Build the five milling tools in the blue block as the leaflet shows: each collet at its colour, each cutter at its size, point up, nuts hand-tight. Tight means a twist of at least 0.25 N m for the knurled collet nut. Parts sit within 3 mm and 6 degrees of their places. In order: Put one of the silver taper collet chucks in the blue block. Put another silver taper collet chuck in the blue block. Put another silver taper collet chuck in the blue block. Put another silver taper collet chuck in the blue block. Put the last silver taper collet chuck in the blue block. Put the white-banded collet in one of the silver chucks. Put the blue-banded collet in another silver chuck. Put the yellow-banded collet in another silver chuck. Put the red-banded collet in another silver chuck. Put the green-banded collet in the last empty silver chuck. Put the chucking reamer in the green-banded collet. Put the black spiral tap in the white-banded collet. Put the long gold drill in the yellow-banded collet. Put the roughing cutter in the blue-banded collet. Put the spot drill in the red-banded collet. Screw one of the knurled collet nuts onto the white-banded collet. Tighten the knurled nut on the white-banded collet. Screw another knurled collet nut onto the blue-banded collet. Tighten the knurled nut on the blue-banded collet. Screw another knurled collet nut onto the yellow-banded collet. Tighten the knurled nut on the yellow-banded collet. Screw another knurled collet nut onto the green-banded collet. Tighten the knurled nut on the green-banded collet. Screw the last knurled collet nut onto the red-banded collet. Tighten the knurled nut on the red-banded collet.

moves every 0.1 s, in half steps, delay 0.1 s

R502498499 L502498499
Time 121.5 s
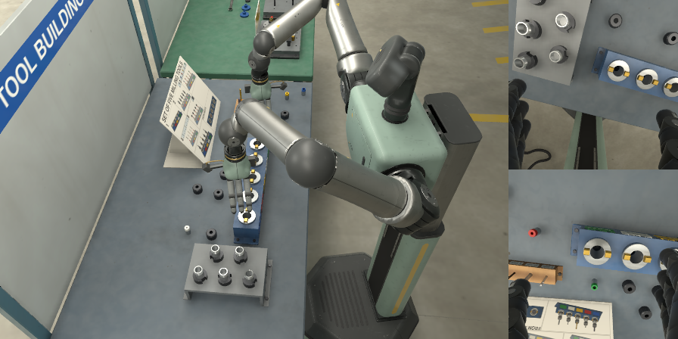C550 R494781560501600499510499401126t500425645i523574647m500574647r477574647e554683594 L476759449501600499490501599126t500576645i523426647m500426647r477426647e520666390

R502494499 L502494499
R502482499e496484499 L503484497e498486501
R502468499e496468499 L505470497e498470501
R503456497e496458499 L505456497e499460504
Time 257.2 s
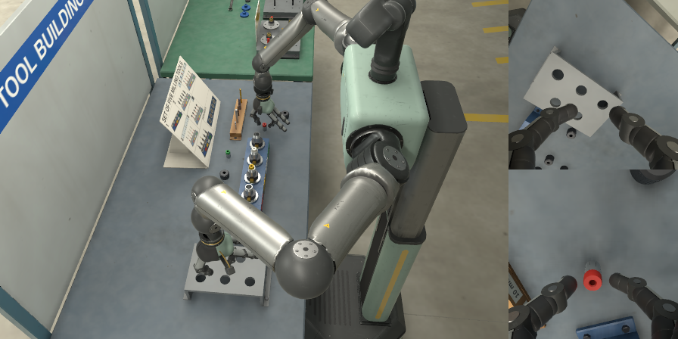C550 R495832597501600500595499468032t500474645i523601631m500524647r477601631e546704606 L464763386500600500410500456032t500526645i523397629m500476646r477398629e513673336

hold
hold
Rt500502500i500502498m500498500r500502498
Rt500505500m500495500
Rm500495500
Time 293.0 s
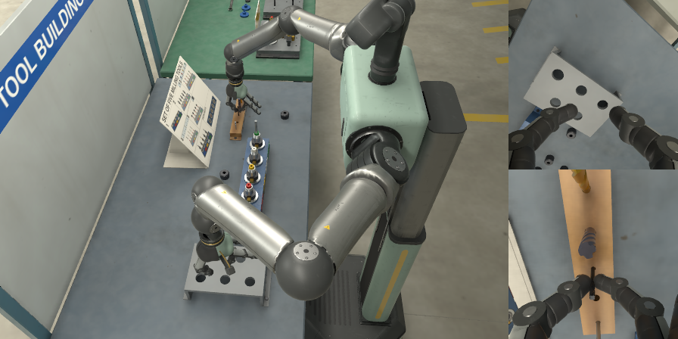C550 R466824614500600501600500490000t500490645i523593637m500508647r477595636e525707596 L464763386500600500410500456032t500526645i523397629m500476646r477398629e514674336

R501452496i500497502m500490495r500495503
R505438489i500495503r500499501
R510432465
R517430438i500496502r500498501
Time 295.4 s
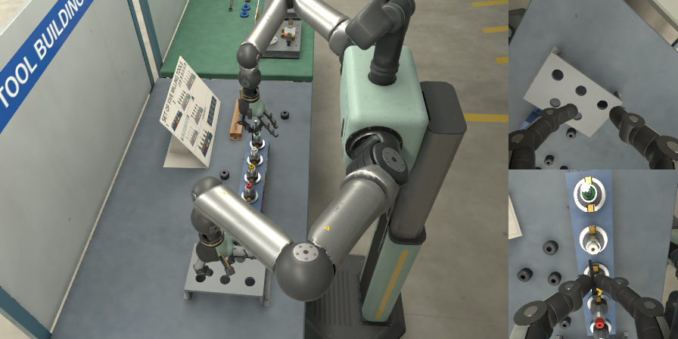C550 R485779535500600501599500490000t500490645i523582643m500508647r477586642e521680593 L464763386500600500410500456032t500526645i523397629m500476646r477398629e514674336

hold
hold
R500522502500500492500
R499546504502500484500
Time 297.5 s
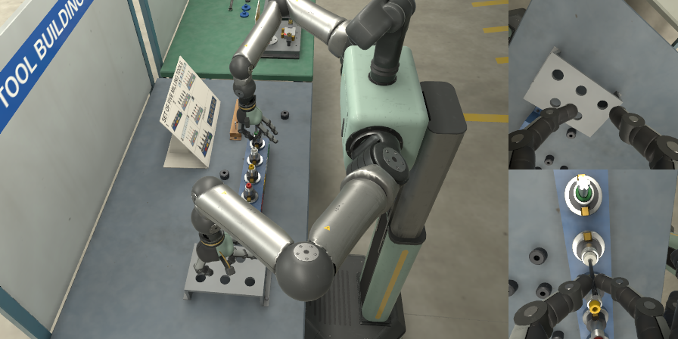C550 R485789535508600501599492490000t500490645i523582643m500508647r477586642e516685590 L464763386500600500410500456032t500526645i523397629m500476646r477398629e514674336

R504504501
R502502500
R502504500
R502506500
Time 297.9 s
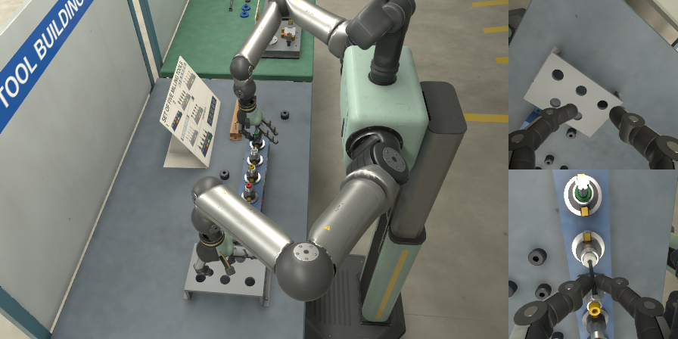C550 R485790535508600501599492490000t500490645i523582643m500508647r477586642e516686590 L464763386500600500410500456032t500526645i523397629m500476646r477398629e514674336

R502508500
R502508500
R502508500
R502508500
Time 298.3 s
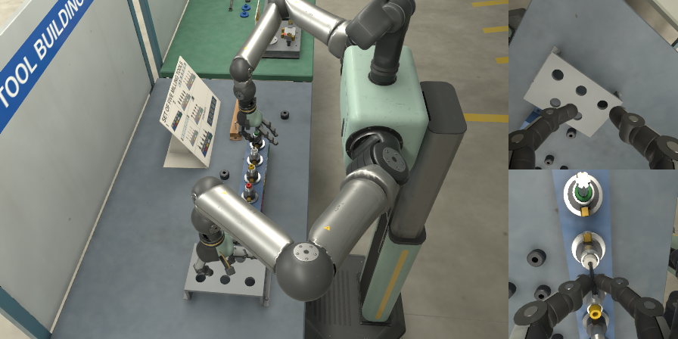C550 R485792535508600501599492490000t500490645i523582643m500508647r477586642e515687590 L464763386500600500410500456032t500526645i523397629m500476646r477398629e514674336

R502510500
R502510500
R502510500
R502508500
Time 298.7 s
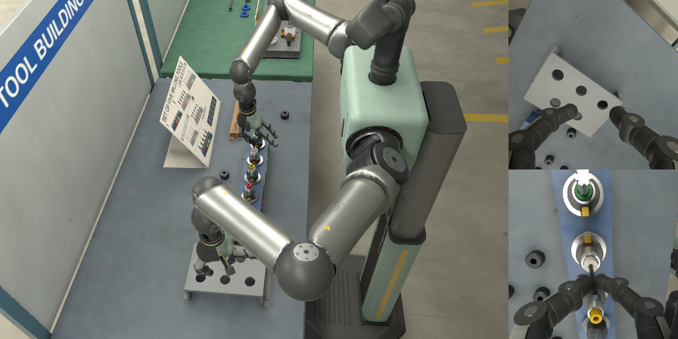C550 R485794535508600501599492490000t500490645i523582643m500508647r477586642e515688589 L464763386500600500410500456032t500526645i523397629m500476646r477398629e514674336

R504508501
R504508501
R502510500
R502510500
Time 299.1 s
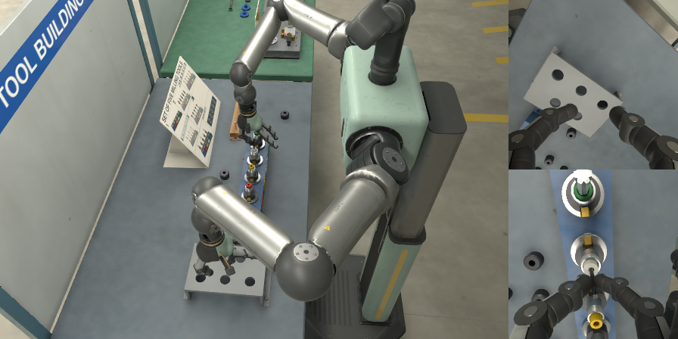C550 R485797535508600501599492490000t500490645i523582643m500508647r477586642e514690589 L464763386500600500410500456032t500526645i523397629m500476646r477398629e514674336

R502510500
R502506500
hold
hold
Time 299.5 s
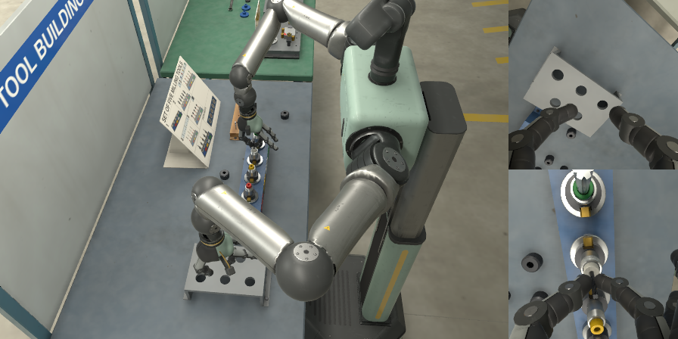C550 R485799535508600501599492490000t500490645i523582643m500508647r477586642e514691589 L464763386500600500410500456032t500526645i523397629m500476646r477398629e514674336

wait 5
Rt500503499m500495498r500503498
Rt500499500m500499500r500501500
Rm500501500
Rt500499500
Rt500499500m500501500
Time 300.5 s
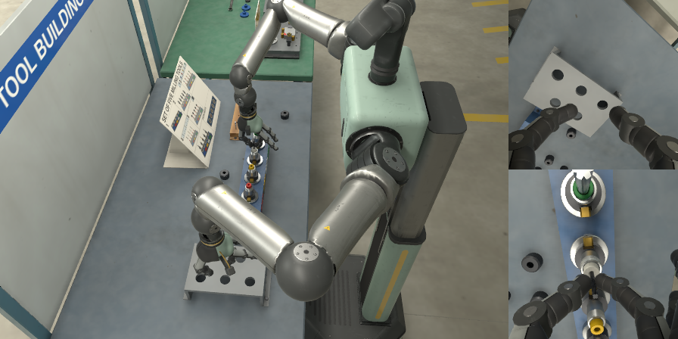C550 R485799535508600501599492490003t500489646i523582643m500509648r477586642e514691589 L464763386500600500410500456032t500526645i523397629m500476646r477398629e514674336

Ri500501499m500501500
Rt500495499i500503499m500505499r500501500
Rt500493499i500511494m500507499r500508494
Rt500495499i500515491m500506499r500509494
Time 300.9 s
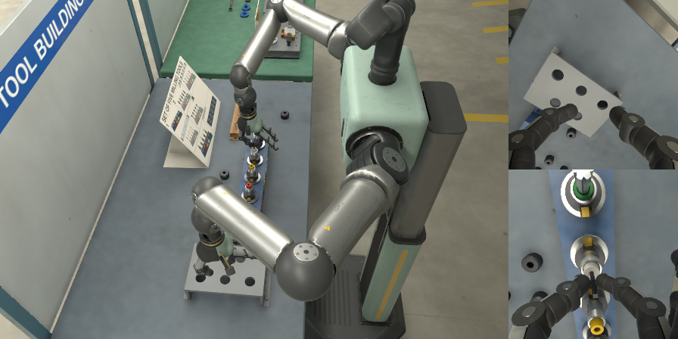C550 R485799535508600501599492490008t500487645i523584642m500512647r477588641e514691589 L464763386500600500410500456032t500526645i523397629m500476646r477398629e514674336

Rt500497500i500512491m500503500r500506495
Ri500509493r500511491
hold
R504486501i500503498e497486495
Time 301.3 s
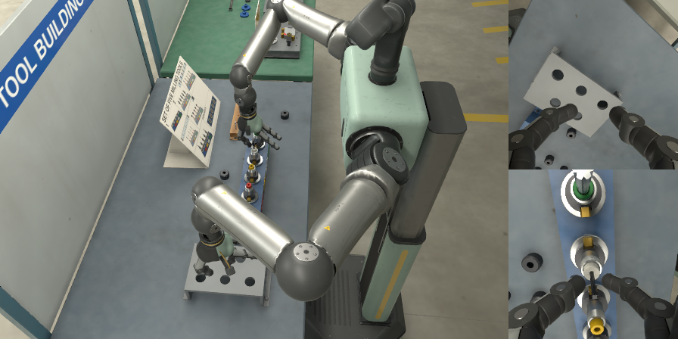C550 R485799535508600501599492490016t500483645i523597634m500516647r477592638e514691589 L464763386500600500410500456032t500526645i523397629m500476646r477398629e514674336

R504462501i500504496
R500438508i500504496r500506495
R499420520r500506495
R495428546r500506494
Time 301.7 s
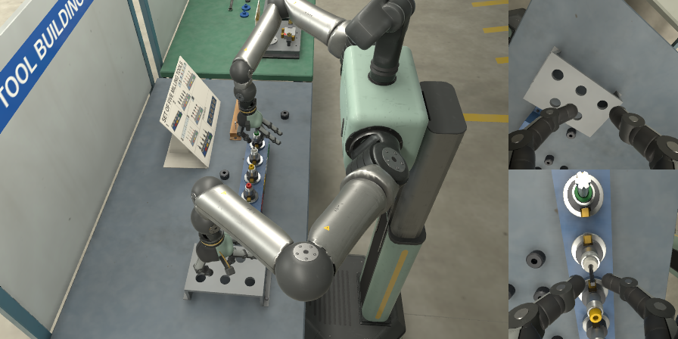C550 R485791536508600501599492490016t500483645i523600631m500516647r477597634e516686590 L464763386500600500410500456032t500526645i523397629m500476646r477398629e514674336

R491456578500500502500r500503497
R489486598
R487504606r500503497e548506530
R487516606501500502500e540506522
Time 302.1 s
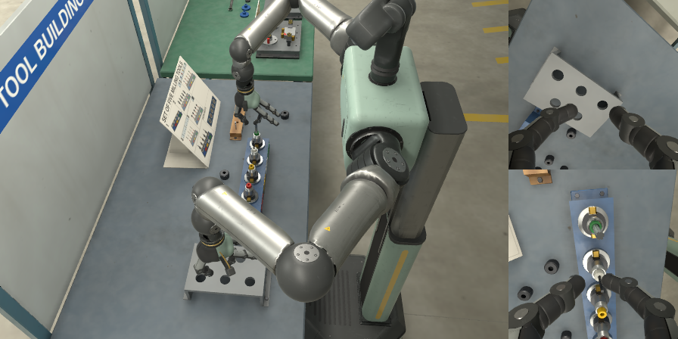C550 R483781553507600500599493490016t500483645i523603629m500516647r477600632e530683599 L464763386500600500410500456032t500526645i523397629m500476646r477398629e514674336

R485518603
R486520601501500504500
R488520600
R488520600501500502500
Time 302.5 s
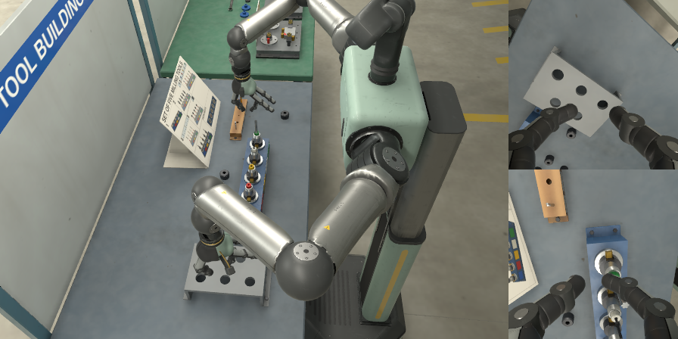C550 R479785573506600500599494490016t500483645i523603629m500516647r477600631e536685603 L464763386500600500410500456032t500526645i523397629m500476646r477398629e514674336

R488520600501500504500
R488522600e505508503
R486520600501500502500e494504499
R484518599503500505500e487514495
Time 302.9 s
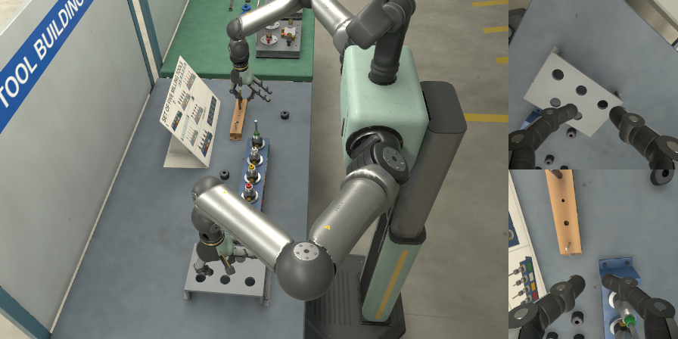C550 R475791598504600499599496490016t500483645i523603629m500516647r477600631e539687604 L464763386500600500410500456032t500526645i523397629m500476646r477398629e514673336

R486520600e483522494
R489520598
R489522598501500502500e464526487
R489528596501500504500e457534481
